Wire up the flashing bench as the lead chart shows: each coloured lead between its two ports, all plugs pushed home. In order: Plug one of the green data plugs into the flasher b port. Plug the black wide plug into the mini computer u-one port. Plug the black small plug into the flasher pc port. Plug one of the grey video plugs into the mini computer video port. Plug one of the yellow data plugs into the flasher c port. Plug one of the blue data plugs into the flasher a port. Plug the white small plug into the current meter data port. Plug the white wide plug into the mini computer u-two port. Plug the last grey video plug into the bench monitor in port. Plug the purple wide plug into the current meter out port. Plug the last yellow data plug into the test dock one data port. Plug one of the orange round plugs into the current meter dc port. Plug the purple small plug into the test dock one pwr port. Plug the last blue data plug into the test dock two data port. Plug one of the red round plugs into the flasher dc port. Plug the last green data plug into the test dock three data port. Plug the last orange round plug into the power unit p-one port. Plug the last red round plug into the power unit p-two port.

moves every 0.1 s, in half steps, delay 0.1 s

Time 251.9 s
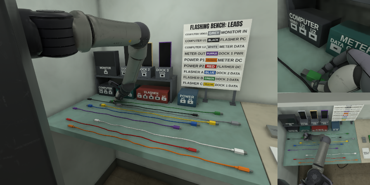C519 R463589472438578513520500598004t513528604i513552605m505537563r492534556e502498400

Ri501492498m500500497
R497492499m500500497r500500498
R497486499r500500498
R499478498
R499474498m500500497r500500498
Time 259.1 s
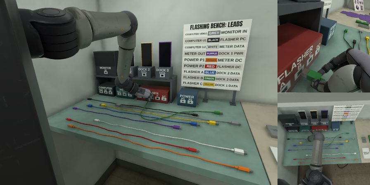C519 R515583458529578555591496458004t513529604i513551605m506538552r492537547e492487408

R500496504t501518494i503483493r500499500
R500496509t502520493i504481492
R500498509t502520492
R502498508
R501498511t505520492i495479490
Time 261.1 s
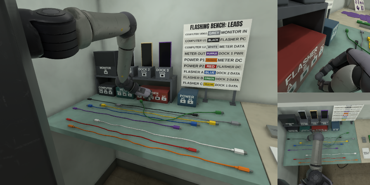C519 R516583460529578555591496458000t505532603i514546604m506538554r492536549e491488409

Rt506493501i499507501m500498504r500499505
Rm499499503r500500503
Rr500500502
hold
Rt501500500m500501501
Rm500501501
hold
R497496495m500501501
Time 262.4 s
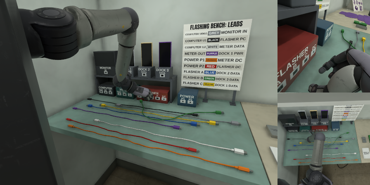C519 R513580454529578555591496458015t512520604i513558605m505536562r492534555e493485407

R467466434
R480478457499502498500
hold
hold
hold
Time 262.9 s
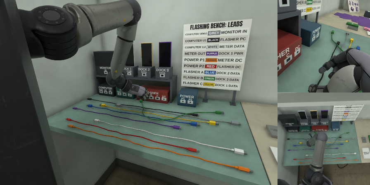C519 R508575444530578555590496457015t512520604i513558605m505536562r492534555e495478404

hold
R498496505502492499500
R496494513503482501500
R496494522501472502500
R495494530501464502500
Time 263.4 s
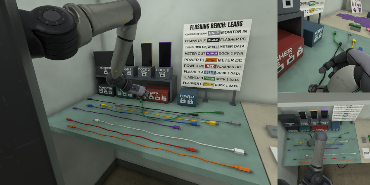C519 R508575445527578557592496462015t512520604i513558605m505536562r492534555e495478403

R496494536501458502500
R494492539502456504500
R494494541502454504500
R494496541500454504500
R495500539499454503500
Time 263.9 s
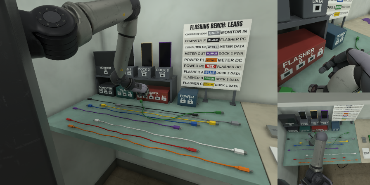C519 R506574453508578562599498490015t512520604i513558605m505536562r492534555e495474403

R496502536499458503500
R497514529501466502500
R497522520501476502500
R498522510501486502500
R498512505
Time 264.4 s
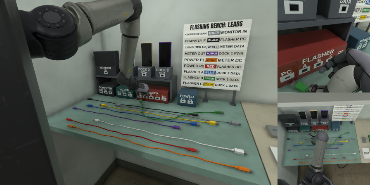C519 R505576459491578562599500515015t512520604i513558605m505536562r492534555e496475402

hold
hold
hold
R498496501497508499500t500504500i499496500
R497492504497516499500i500495500
R497486508495526498500t500504500i500495500e483494511
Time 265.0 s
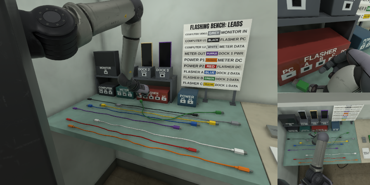C519 R505577460490578562599500516014t512520604i513558605m505536562r492534555e497476402

R497482508493536499500t500504500i500494500
R498480510491542500500i500495500
R497482511491544500500t500503500i500495500
R498486513489546501500t500503500i501494500
R498490513490546503500t500504500i501494500
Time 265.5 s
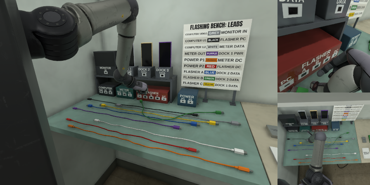C519 R505575461505581559600500493005t513526604i513550606m505536562r492534555e492475405

R498494513490544503500t500504500i501494499
R498502510492542502500t500504500i501495499
R497514508492534502500t500504500
R498524505495526503500t500504500
R497520504t500504500i500499500
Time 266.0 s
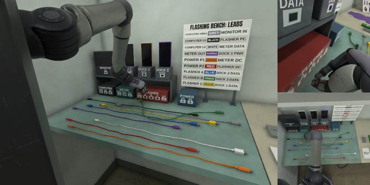C519 R506574464520584550593500463000t513531604i514543605m505536562r492534555e487478409

Rt500505500
R499502498t500505499i500496499
Rt502518492i503481491m500500498r500500498
Rt501512495i502487495m500500497
Rt501505498i501495498r500500497
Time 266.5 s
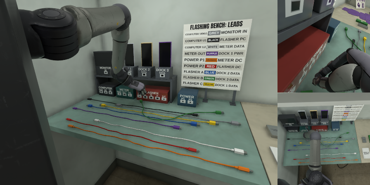C519 R506577464522585547591500458000t512535604i514542605m505536561r492534554e486481411

R500506500t501504499m500500497
R500520504t501504499i501496499m500500497r500500498
R502538508r500500498
R503550510t501504498r500501498
R504550507
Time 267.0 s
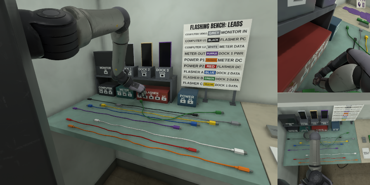C519 R506581465522585547591500458000t512534604i514543605m505536557r492534551e485483412

R502544504
R498530496
R493518486t501510496i502490495m500500501r500499501
R489506479t502516493i503484492m500501499r500500499
R486500473t501508497i501493497m500500497r500500498
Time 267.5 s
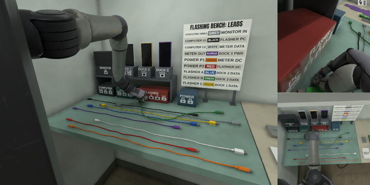C519 R506589465522585547591500458000t512534604i516541605m505536557r492535551e482490414

R487498471t501502499i500499499m500500497
R487498471m500500499
R488498477t501501499i500498499m500500501r500500501
R492498484m500500502
Rr500500502
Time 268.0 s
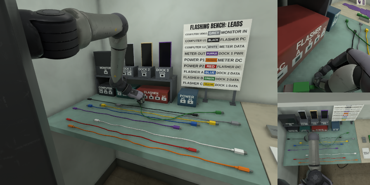C519 R504589460522585548591500458000t512534603i515543605m505537555r492535549e482488414

Rt502509497i502490496m500500502
Rt501497501i500501501m500500506r500499506
Rt501499501i499500500m500500506
Rt501499501i497500500
Ri499497499
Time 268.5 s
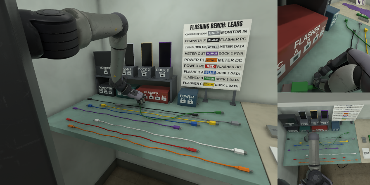C519 R504588459522585548591500458000t512532604i516543605m505536562r492534555e482487414

Rt501503500
Ri500497499
R499494498t501501500i500496499
R500472500t503517493i503482492m500500498r500500498
R501448502502496499500t505532482i506469479m500500497
R500428500504484498500t507540473i509462469r500500497
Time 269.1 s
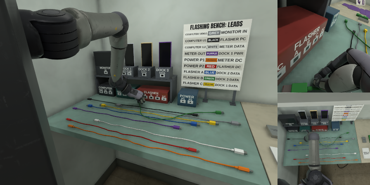C519 R504587460522585548591500458000t511534604i514540604m505537562r492534555e483487413

R500426496505472497500t505523489i504481489m500500497
R500440491507460496500t506505498i501501501m500500497r500500498
R499460489510454497500t504499501i499509506m500500499r500500498
R498476488512452496500t504494502i499515508m500499500r500500499
R498488488511452499500t501480505i497528511m500499501r500500502
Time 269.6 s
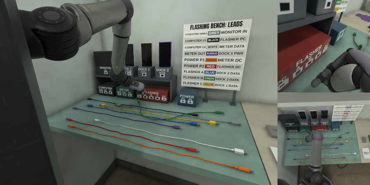C519 R504575459512583555598500479000t509549597i518523596m505538559r492534551e488475407

R498494488511452499500t501470506i497534510m500500501r500500504
R498502488509454500500t501472505i498531507m500499503
R498514488509462500500
R497524490507472501500t502492501i499508500
R497522495504482500500t501498501i499502500
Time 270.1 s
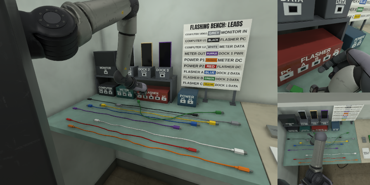C519 R503575457494579562600500510017t510519603i515560606m505537562r492534555e493473403

Rt501500501
Ri499499500
R499500498t501501500
Rt501501500
hold
R496506509500502500500t501501500
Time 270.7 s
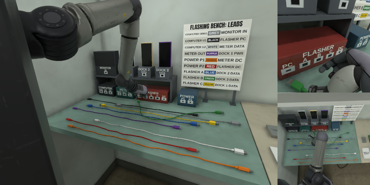C519 R503577457490578562599500516017t512519604i513560606m505537562r492534555e496476402

R490516523i499499499
R484532538500504500500i499496499
R480548544500506500500t501505499i500492498m500500499r500500499
R484554538t500502500i500497500m500499500r500499500
R490550523t501508498i501492498m500500499r500500499
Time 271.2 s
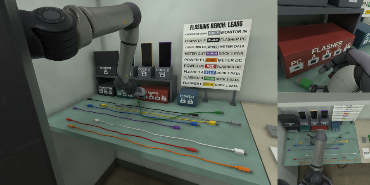C519 R501583463492578562599500513012t513521604i513555605m505537562r492534555e495481404

R494536510t500499501i500504501m500500501r500500501
R496520502
Ri499506501
hold
hold
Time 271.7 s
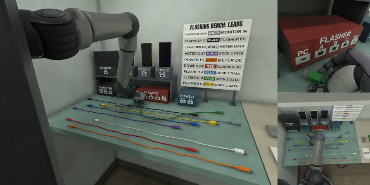C519 R500589465492578562599500513014t513521605i513558605m505537562r492534556e493489408

hold
Rt500506500i500496500
hold
Ri500496500
Rt499505500i500495500
Rt499505500
Rt500505500i501495500
